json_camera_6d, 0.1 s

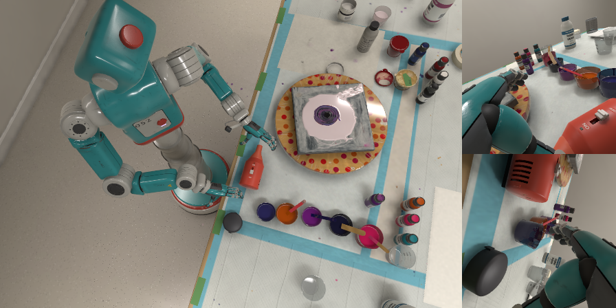R -20 156 990, 27 83 50, 95 -32 2, 63, tips 10 -25 70, 14 87 70, 2 88 71, -8 88 68, -20 83 55. L 85 -17 1002, 8 85 51, -90 -16 41, 63, tips 10 24 69, 14 -87 70, 3 -88 71, -8 -88 68, -21 -83 54. Camera 1073, -8 -31 -95
{"right": {"position": [-0.020, 0.156, 0.990], "rotation": [-0.177, -0.465, 0.867, 0.947, -0.320, 0.022], "gripper": 0.063, "thumb": [0.010, -0.025, 0.070], "index": [0.014, 0.087, 0.070], "middle": [0.002, 0.088, 0.071], "ring": [-0.008, 0.088, 0.068], "little": [-0.020, 0.083, 0.055]}, "left": {"position": [0.085, -0.017, 1.002], "rotation": [-0.434, 0.494, -0.753, -0.897, -0.160, 0.412], "gripper": 0.063, "thumb": [0.010, 0.024, 0.069], "index": [0.014, -0.087, 0.070], "middle": [0.003, -0.088, 0.071], "ring": [-0.008, -0.088, 0.068], "little": [-0.021, -0.083, 0.054]}}

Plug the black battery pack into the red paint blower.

{"right": {"position": [-0.020, 0.156, 0.990], "rotation": [-0.177, -0.465, 0.867, 0.947, -0.320, 0.022], "gripper": 0.063, "thumb": [0.010, -0.025, 0.069], "index": [0.014, 0.087, 0.070], "middle": [0.003, 0.088, 0.071], "ring": [-0.008, 0.088, 0.068], "little": [-0.021, 0.082, 0.055]}, "left": {"position": [0.071, -0.027, 1.014], "rotation": [-0.445, 0.521, -0.728, -0.888, -0.152, 0.434], "gripper": 0.063, "thumb": [0.010, 0.024, 0.069], "index": [0.014, -0.087, 0.070], "middle": [0.003, -0.087, 0.071], "ring": [-0.008, -0.087, 0.069], "little": [-0.020, -0.083, 0.054]}}
